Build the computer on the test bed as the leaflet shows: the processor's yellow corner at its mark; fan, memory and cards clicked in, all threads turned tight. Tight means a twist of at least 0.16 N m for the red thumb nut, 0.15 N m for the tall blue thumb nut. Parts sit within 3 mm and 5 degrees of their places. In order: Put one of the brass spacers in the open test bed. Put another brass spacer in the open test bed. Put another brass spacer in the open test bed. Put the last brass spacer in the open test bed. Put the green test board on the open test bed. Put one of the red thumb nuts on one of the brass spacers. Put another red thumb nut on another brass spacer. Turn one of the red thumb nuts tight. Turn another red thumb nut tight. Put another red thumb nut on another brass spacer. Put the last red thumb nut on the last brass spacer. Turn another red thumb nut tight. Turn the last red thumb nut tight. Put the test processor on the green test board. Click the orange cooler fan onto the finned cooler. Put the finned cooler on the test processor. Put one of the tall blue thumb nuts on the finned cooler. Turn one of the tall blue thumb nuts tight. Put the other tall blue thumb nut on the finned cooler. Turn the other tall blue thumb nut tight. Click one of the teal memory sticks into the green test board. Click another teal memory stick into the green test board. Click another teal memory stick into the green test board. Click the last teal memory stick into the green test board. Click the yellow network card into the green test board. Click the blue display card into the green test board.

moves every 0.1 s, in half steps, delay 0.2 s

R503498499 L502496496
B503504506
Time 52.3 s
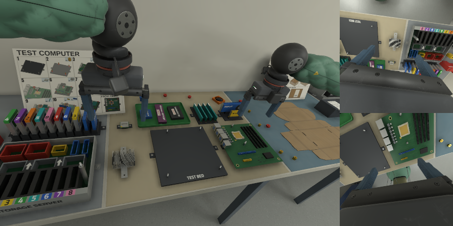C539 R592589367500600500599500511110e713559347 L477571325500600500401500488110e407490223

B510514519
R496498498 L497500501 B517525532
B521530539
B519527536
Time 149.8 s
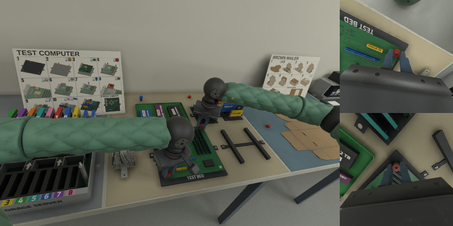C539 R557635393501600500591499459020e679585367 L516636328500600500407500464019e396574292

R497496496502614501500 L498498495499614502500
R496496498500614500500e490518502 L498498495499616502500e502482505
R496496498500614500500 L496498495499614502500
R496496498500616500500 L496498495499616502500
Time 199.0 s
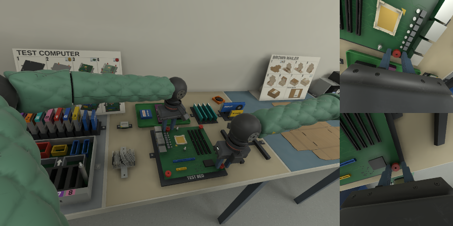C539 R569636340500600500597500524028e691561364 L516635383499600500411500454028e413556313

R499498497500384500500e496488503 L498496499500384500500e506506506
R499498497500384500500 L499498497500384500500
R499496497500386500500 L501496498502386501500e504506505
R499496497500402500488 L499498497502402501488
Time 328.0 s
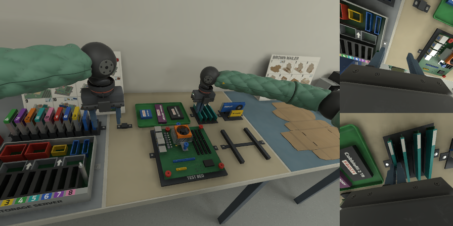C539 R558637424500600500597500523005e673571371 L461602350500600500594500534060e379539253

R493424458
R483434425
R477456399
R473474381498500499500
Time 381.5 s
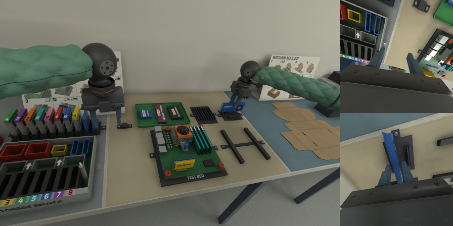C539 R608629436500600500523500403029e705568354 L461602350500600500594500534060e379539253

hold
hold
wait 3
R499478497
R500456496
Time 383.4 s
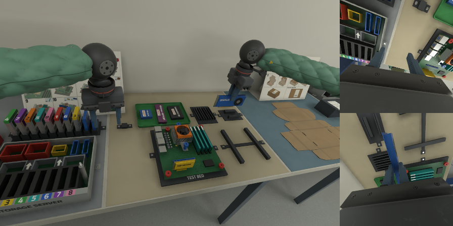C539 R583599404500600501523500403014e701556357 L461602350500600500594500534060e379538253

R419498400e444496533 Le503500511
R421496401
R422500400
R421496401
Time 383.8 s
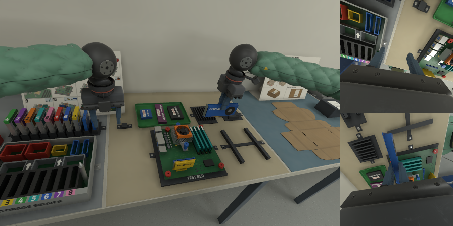C539 R566600384500600501523501403014e692555363 L461602350500600500594500534060e379537254

R422504400
R423510402e413502535
R425520406
R430530411
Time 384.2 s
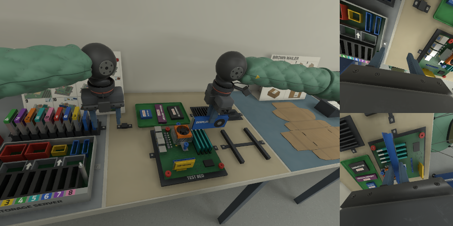C539 R550601364500600500523500403014e677556370 L460602350500600500594500534060e379538253

R444544427
R458552443
R474556464
R487554477
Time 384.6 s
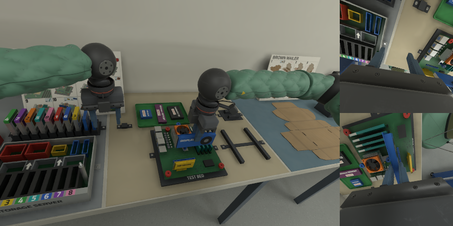C539 R536609347500600500523500403014e659558376 L460602350500600500594500534060e379539254

R497542489
R500526496
R502512496
hold
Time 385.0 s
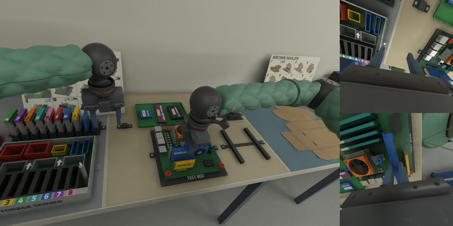C539 R533619343500600500523500403014e654565377 L461602350500600500594500534060e379539254

hold
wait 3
R504496500
hold
hold
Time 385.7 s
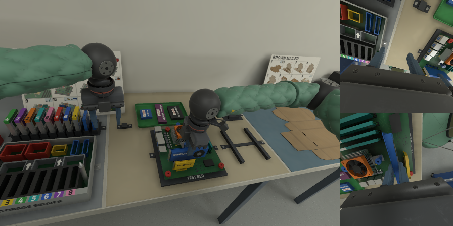C539 R533620343500600500523500403014e654566377 L461602350500600500594500534060e379539254

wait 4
R500498500
R500500500
R500502500
R503504499
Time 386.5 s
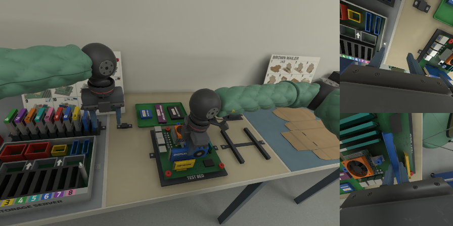C539 R533620343500600500523500403014e654566377 L461602350500600500594500534060e379539254

R503506499
R503508499
R501508498
R501510498
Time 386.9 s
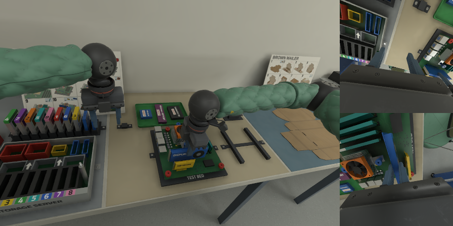C539 R533622343500600500523500403014e654567377 L461602350500600500594500534060e379539254

R503512499
R503512499
R502516501
R502520501
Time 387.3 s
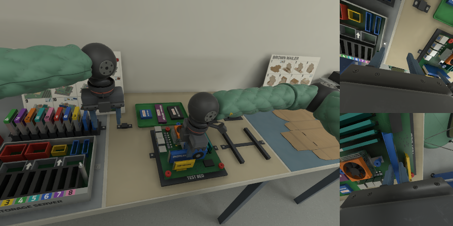C539 R533623343500600500523500403014e654568377 L461602350500600500594500534060e379539254

R502526501
R502530501
R502498501
hold
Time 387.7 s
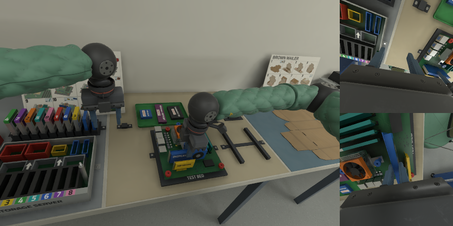C539 R533623343500600500523500403014e654568377 L461602350500600500594500534060e379539254

hold
hold
hold
hold
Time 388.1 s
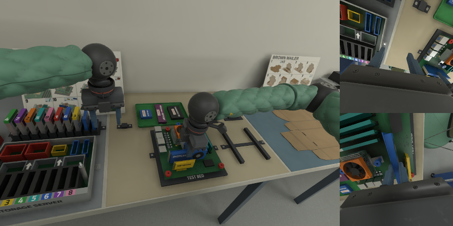C539 R533623343500600500523500403014e654568377 L460603350500600500594500534060e379539254

hold
R502496501
R502494501
hold
hold
R503496499
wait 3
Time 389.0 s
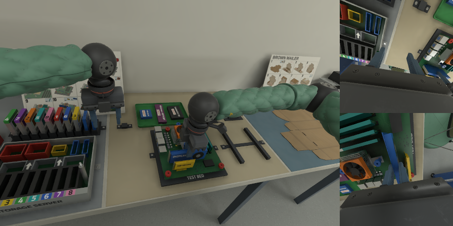C539 R533623343500600500523500403014e654568377 L460602350500600500594500534060e379539254

hold
hold
hold
hold
R503498499500500500510
R503498499500500500508
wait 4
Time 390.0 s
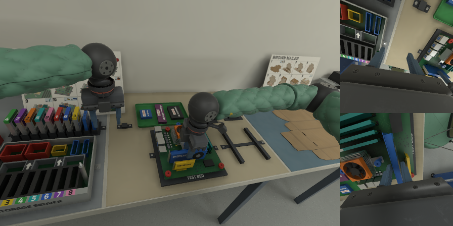C539 R533623343500600500523500403022e654568377 L461602350500600500594500534060e379539254

R502492496
R501474498
R511458501
R551456511
R593466520
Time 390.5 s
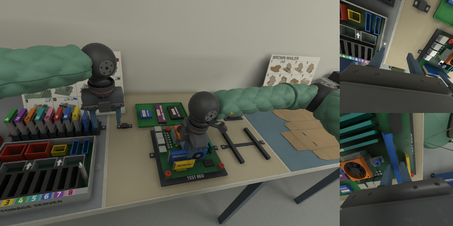C539 R533622343500600500523500403022e654567377 L461602350500600500594500534060e379539254

R622478526
R632490529500500500538e637494446
R632496529e638496437
R628496527e635500429
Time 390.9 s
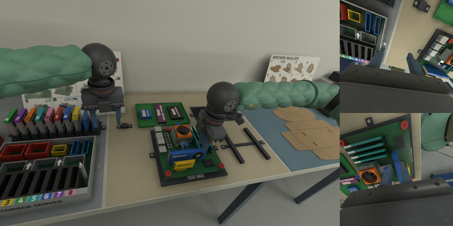C539 R549615347500600500523500403022e672564372 L461602350500600500594500534060e379539254

R632498529e636502418
R632498529e624500412 L501498498
R630496528e615500407
R632494529e609494402
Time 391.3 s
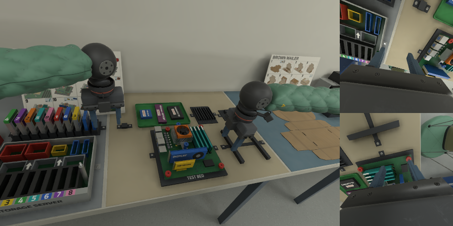C539 R576615354500600500523500403060e702563357 L460602350500600500594500534060e379539253

R630500528e603500396
R625496528
R613494526
R592500519
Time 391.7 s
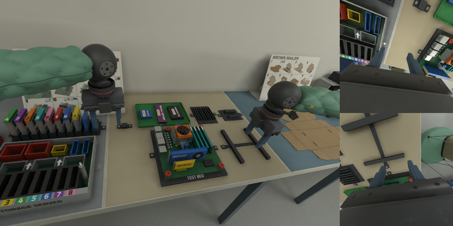C539 R602615360500600500523500403060e726562336 L461603350500600500594500534060e379540253

R565496514
R544496510
R520498504
hold
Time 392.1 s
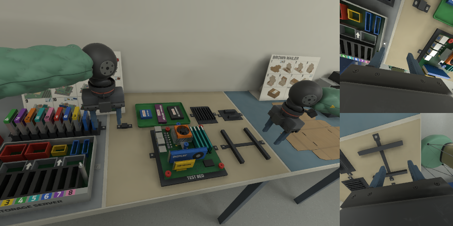C539 R622614365500600500523500403060e739562318 L461602350500600500594500534060e379538254

hold
hold
hold
hold
R497496496
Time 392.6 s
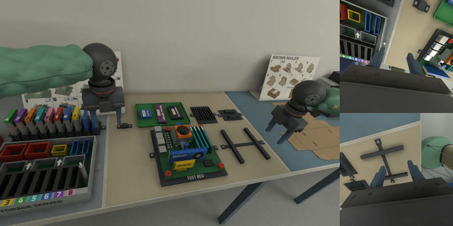C539 R625614366500600500523500403060e741562316 L461602350500600500594500534060e379538254

R496496495
hold
hold
hold
hold
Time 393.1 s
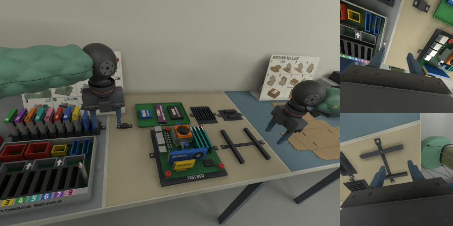C539 R624614366500600500523500403060e741562316 L461602350500600500594500534060e379538254

hold
hold
hold
hold
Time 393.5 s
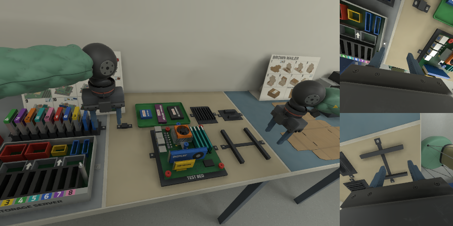C539 R625614366500600500523500403060e741562316 L461602350500600500594500534060e379538254

hold
hold
hold
hold
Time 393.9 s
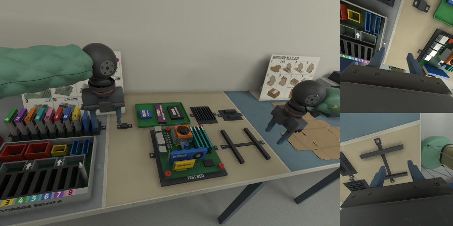C539 R625614366500600500523500403060e741562316 L461602350500600500594500534060e379538254

done
